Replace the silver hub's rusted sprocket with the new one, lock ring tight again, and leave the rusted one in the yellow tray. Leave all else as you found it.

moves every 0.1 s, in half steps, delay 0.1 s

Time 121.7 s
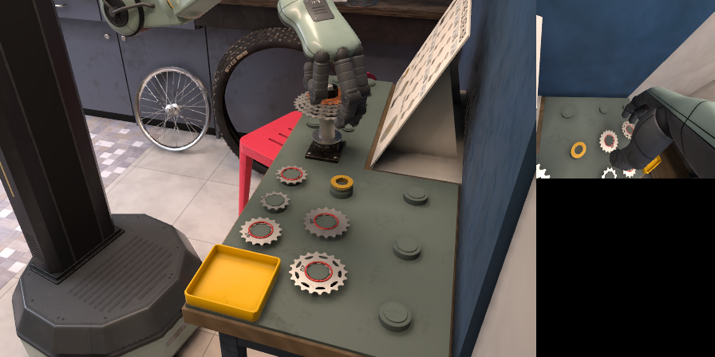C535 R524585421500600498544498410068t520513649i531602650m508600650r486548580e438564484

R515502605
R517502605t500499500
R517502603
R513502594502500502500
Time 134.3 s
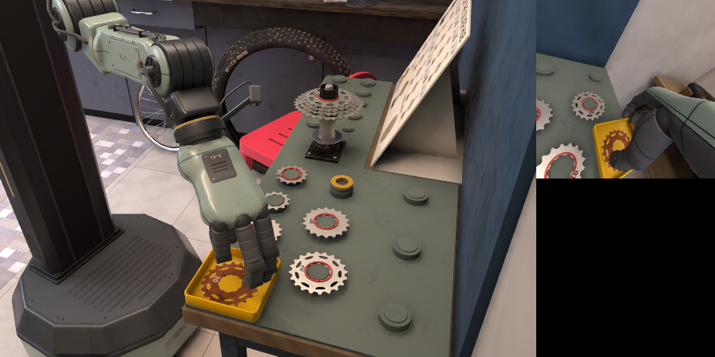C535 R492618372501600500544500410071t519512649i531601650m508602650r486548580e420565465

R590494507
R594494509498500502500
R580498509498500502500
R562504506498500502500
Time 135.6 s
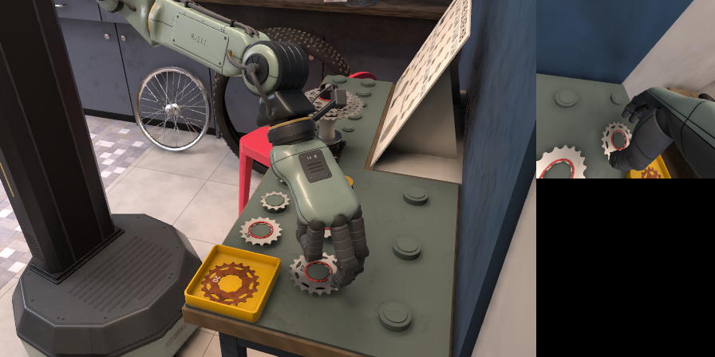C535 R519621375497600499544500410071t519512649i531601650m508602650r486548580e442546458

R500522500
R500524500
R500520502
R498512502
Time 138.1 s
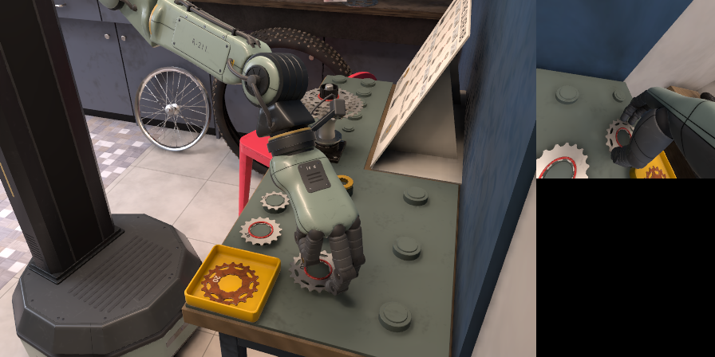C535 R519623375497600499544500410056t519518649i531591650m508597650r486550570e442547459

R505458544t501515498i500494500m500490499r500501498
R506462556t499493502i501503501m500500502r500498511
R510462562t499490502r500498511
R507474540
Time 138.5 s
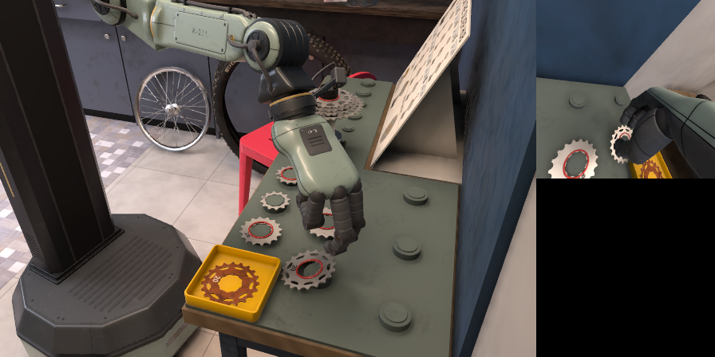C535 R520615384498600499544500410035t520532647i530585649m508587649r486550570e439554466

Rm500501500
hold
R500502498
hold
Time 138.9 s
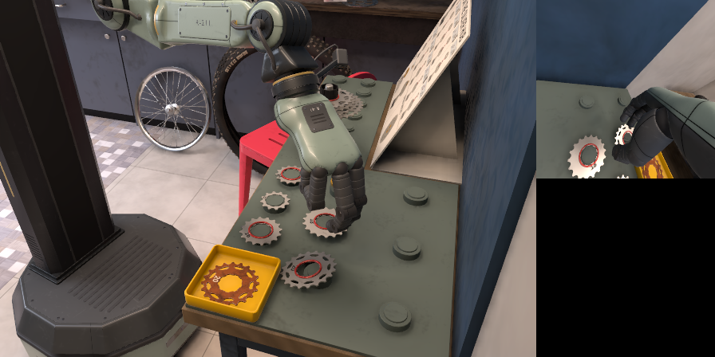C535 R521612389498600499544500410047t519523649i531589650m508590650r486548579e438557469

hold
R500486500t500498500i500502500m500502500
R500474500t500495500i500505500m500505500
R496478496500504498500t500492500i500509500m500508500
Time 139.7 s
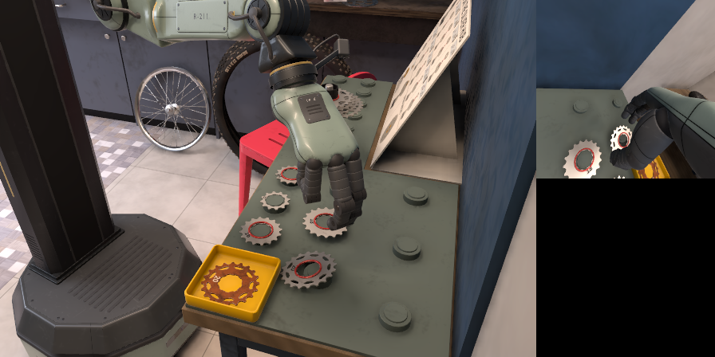C535 R520608387501600499537499407068t519513649i531600650m508600650r486548579e438557469

R485516479498528486500
R485518479496528486500
R487520480494528486500
R487518482494528488500
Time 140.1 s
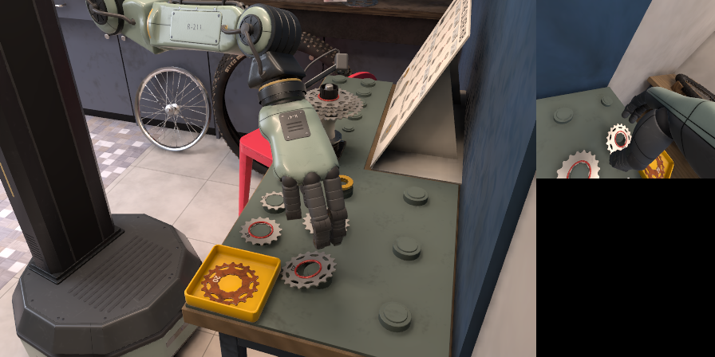C535 R517612382512599496515495401071t519511649i531601650m508601650r486548579e435559469

R487518484494528488500
R488520488494524488500
R492522488494520492500
R494528492496512496500
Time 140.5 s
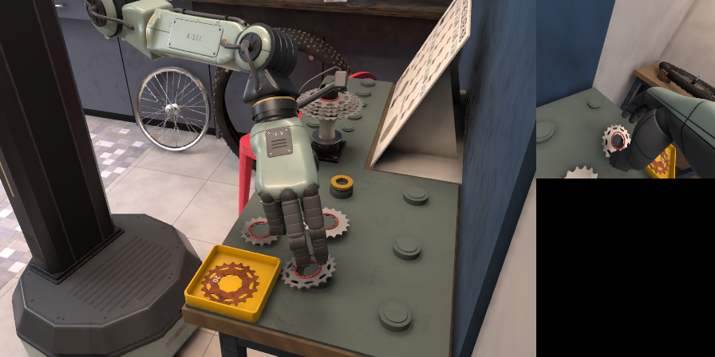C535 R514616378520597489494490401071t519511649i531601650m508601650r486548579e434560470

R496528494
R496518498
hold
hold
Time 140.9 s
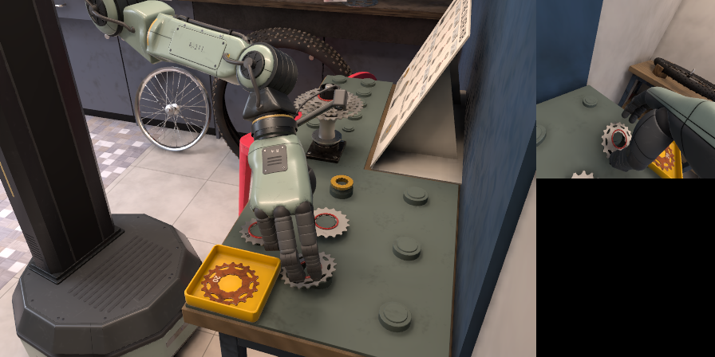C535 R513622377521597487488489401071t519511649i531601650m508601650r486548579e435559470

hold
hold
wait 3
R504510498
R508522496
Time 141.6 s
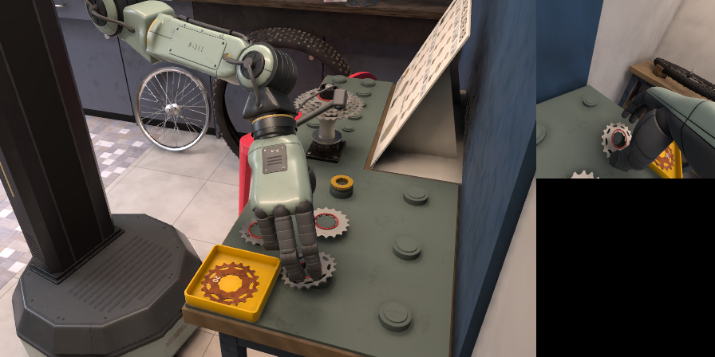C535 R513621377521597487488489401071t519511649i531601650m508601650r486548579e435559470

R508522496
R504518498
R502510500
hold
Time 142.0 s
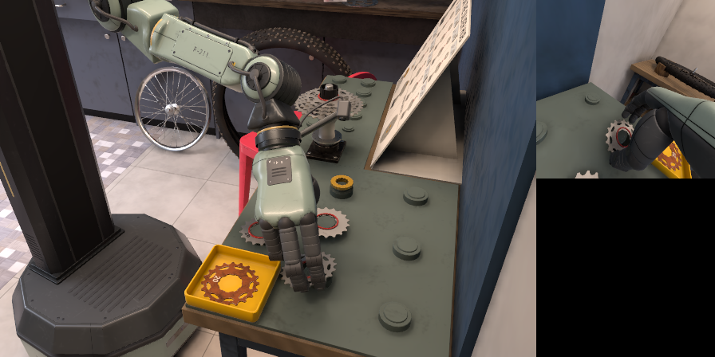C535 R515626376521597487488489401071t519511649i531601650m508601650r486548579e437557468

Rt501500500
hold
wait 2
R500500500t500503500i500496500
Rt500507500i500493500
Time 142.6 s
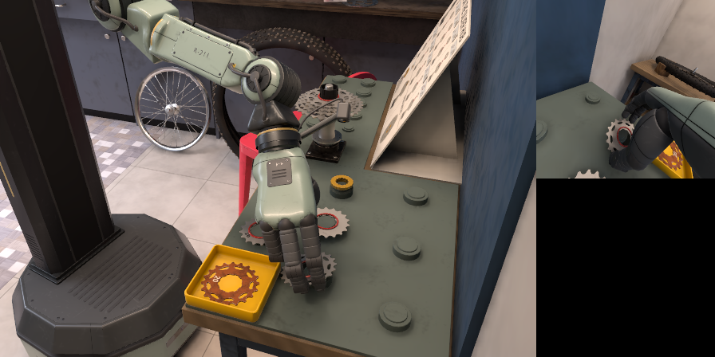C535 R515626376521597487489489401071t520511649i531601650m508602650r486548579e437557468

Rt500510500i500490500
Rt500510500i500495500
Rt500502500i499499500m500497500
Rt500504499i499499499m500496499r500501497
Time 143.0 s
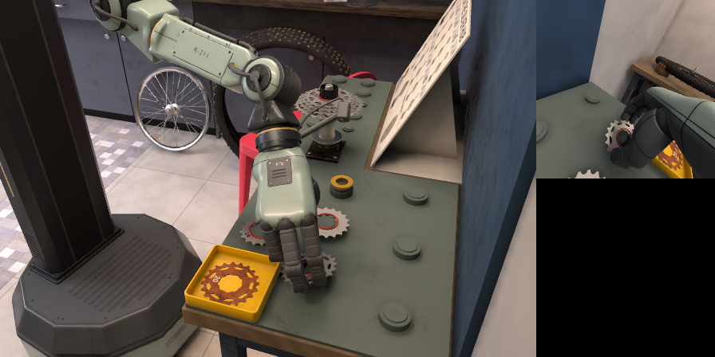C535 R515626376521597487488489401062t519517649i531594650m508602650r486548579e437557468

Rt501505499m500496499r500500496
Rt501508499i500495499m500495499
Rt501509499i500495500m500495500r500500497
Rt500509499i500495500m500495500r500500497
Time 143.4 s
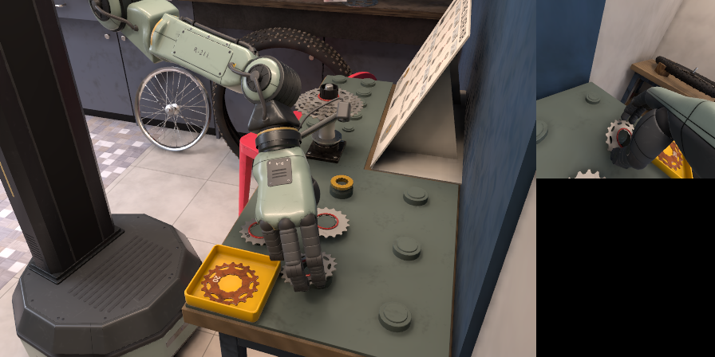C535 R515626376521597487489489401059t520517648i530594649m508598649r486548576e437557468

Rt500509499r500500497
Rt500510499i500496500m500495499r500501497
Rt501511499m500494499r500501497
Rt501512499i499495500r500501497
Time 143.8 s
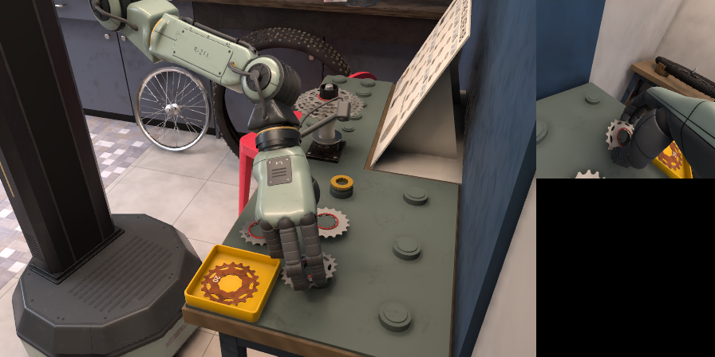C535 R515626376521597486488489401057t519519648i531591649m508597650r486549572e437557468

Rt501513499m500493499r500501497
hold
hold
Rt501513498r500501499
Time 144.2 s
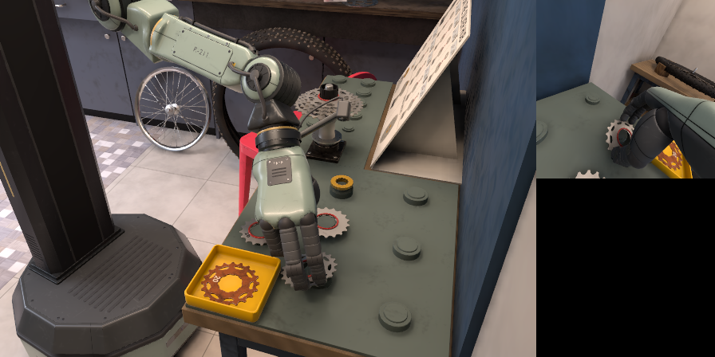C535 R515626376522597486488489401056t519519649i531591650m508597650r486550568e437557468

hold
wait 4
R500496498
R500488498
R500482500
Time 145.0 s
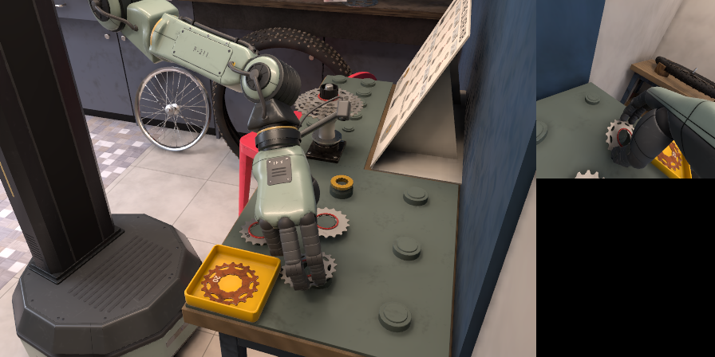C535 R515625376521597487488489401056t519519649i531591650m508597650r486551568e437557468

R500480500
R500478500
R500478500
R502478500
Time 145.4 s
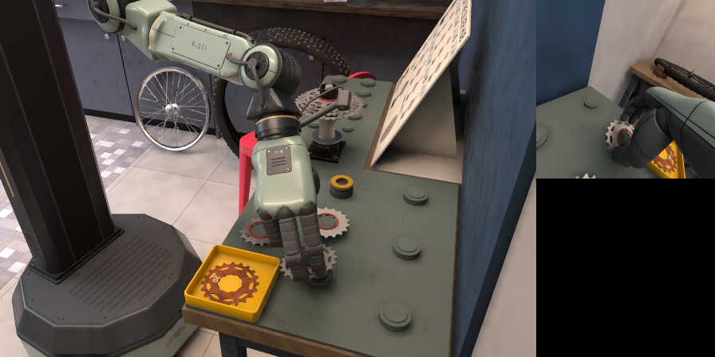C535 R515621376521597486488489401056t519519649i531591650m508597650r486551568e436558469

R502476502
R502470510
R503466520502500502500
R509466542502500504500
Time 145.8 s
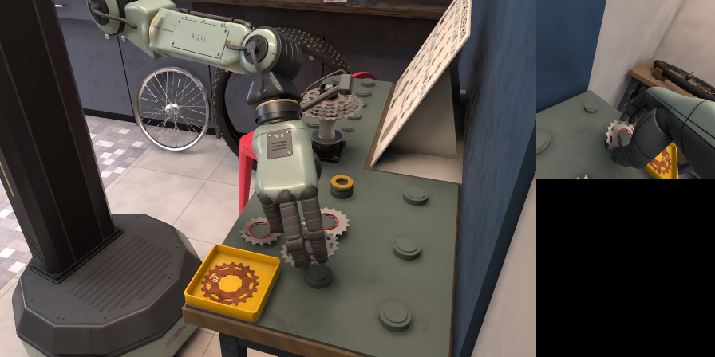C535 R515615378521597487488489401056t519519649i531591650m508597650r486551568e436559470

R514468562504500506500
R516468577504500508500
R515466581504498508500
R517466583506498508500
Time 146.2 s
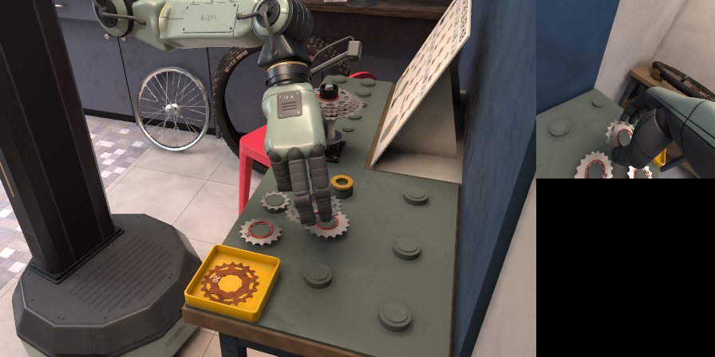C535 R518608392517598489489490401056t519519649i531591650m508597650r486551568e436562476

R517464583506500508500
R517464585506500508500
R517466585506498508500
R517464583506498508500
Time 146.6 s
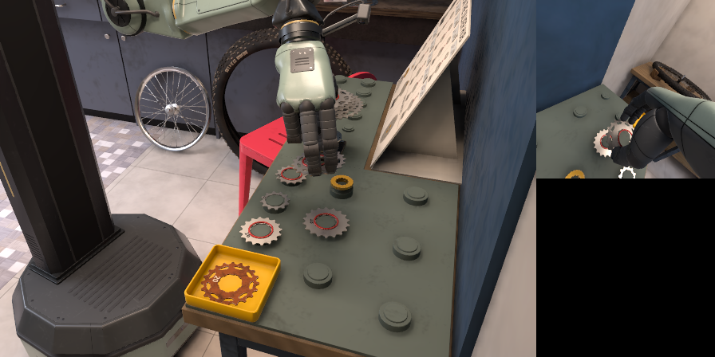C535 R521600411512599492490493401056t519519649i531591650m508597650r486551568e438564484

R517464583506498508500
R517464585506500508500
R517466585506500508500
R519470585504498508500
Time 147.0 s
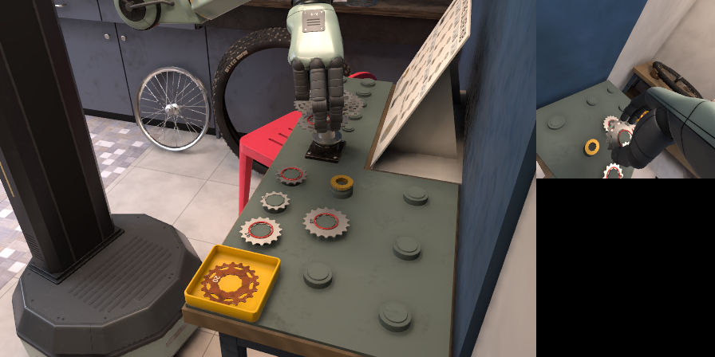C535 R524592430507600495491496400056t519519649i531591650m508597650r486551568e442563491

R519476587504498508500
R519486591506500508500
R517494587506500508500
R516500577506498506500
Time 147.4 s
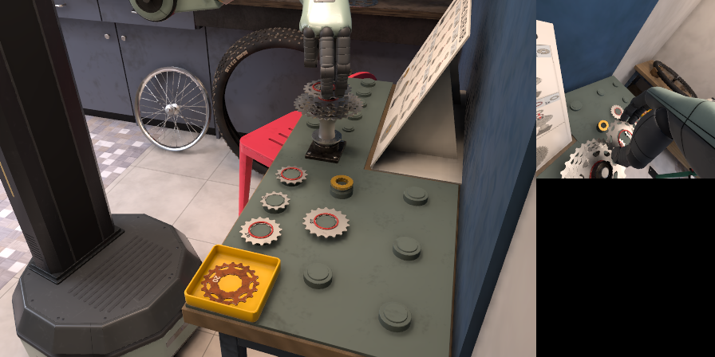C535 R528588449501600498492498400056t519519649i531591650m508597650r486551568e446561498

R514508562504498506500
R509518538
R503524518
R500518506
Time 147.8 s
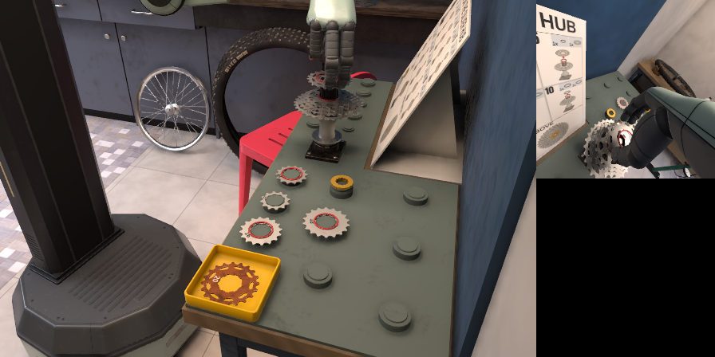C535 R530590461497600500493499400056t519519649i531591650m508597650r486551568e449560504

R500506502502500500500
hold
hold
R496502502498500496500
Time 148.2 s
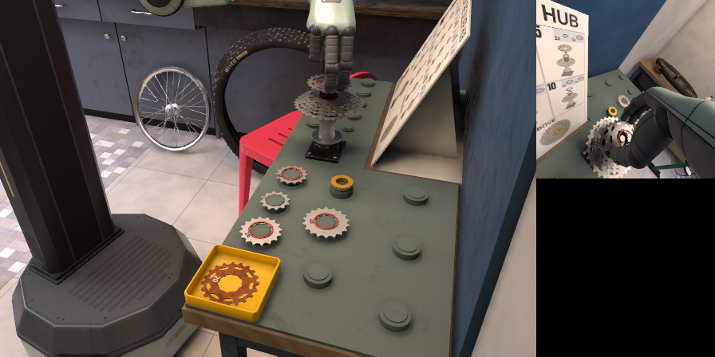C535 R530592462497600501493500400056t519519649i531591650m508597650r486551568e449561504

R492506504498500494500
R492508504
R496506502500500498500
R496506502
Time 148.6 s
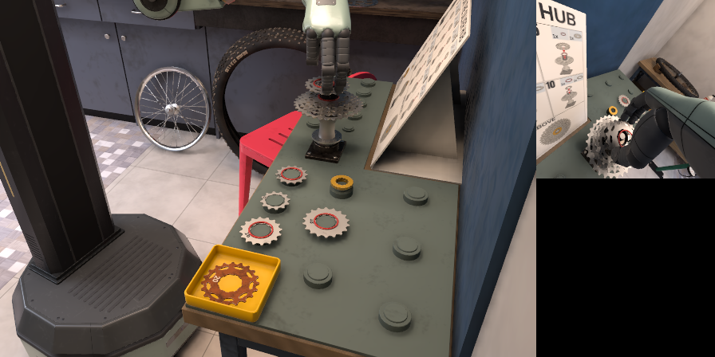C535 R529593462500600500493500400056t519519649i531591650m508597650r486551568e446563504

R496502502
R496500502
R496502502
hold
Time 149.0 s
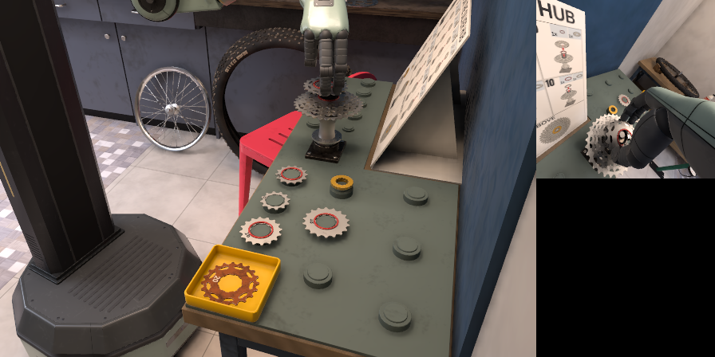C535 R528593463501600500493500400056t519519649i531591650m508597650r486551568e445563505

R498500500
hold
hold
R502500500
R506498498
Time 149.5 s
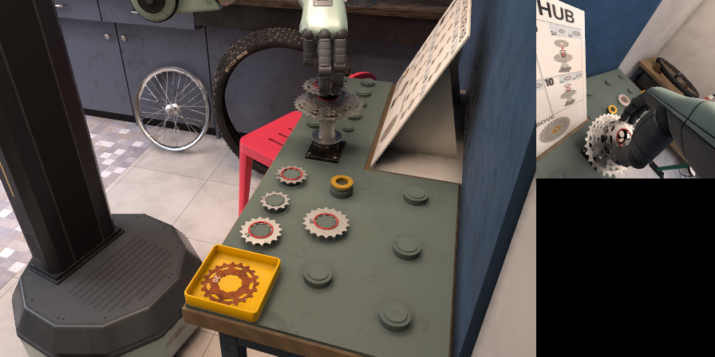C535 R528593463501600500493500400056t519519649i531591650m508597650r486551568e445564505

R510494496
R510490494
R506494496
hold
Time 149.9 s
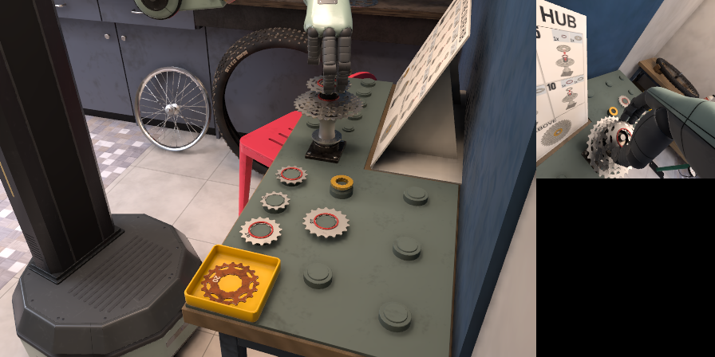C535 R530592462501600500493500400056t519519649i531591650m508597650r486551568e446562504

R500498500
hold
hold
hold
hold
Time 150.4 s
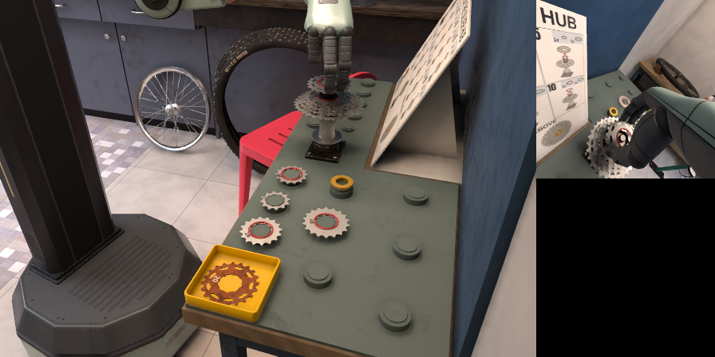C535 R530592462501600500493500400056t519519649i531591650m508597650r486551568e447562504

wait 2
R500502500
R500506500
R500506500
R500504500
R500504500
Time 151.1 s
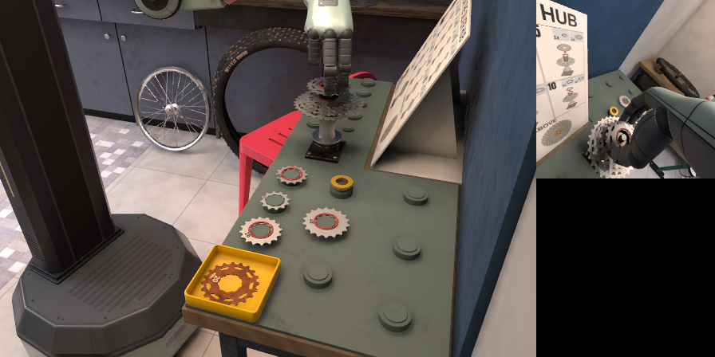C535 R530593462501600500493500400056t519519649i531591650m508597650r486551568e447562504

hold
hold
R500500500
R498502500
hold
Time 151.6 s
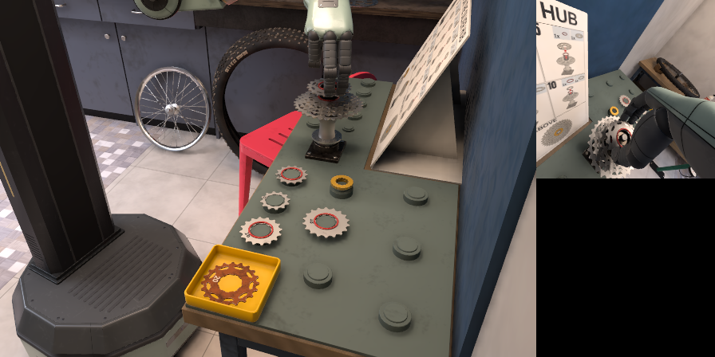C535 R530594462501600500493500400056t519519649i531591650m508597650r486551568e446562504

hold
R500504500
R500508500
R500510500
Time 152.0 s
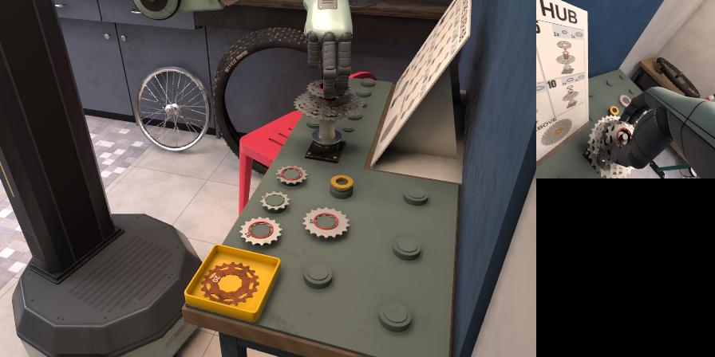C535 R530595462501600500493500400056t519519649i531591650m508597650r486551568e446563504

R500510500
R500510500
R500510500
R500510500
